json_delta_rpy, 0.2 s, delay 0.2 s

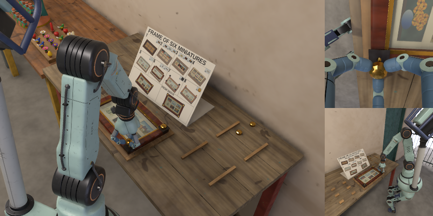R 286 20 63, 0 0 -100, 56 -83 0, 20, tips 0 -19 132, 15 8 132, -16 8 132. Base. Camera -453 -441 1075, 67 29 -69, 41 -91 1

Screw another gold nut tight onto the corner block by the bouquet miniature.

{"arm": {"position": {"x": 0.0, "y": -0.1, "z": 1.4}, "rotation": {"roll": -0.1, "pitch": 0.1, "yaw": 20.4}, "grip": 0.04}}
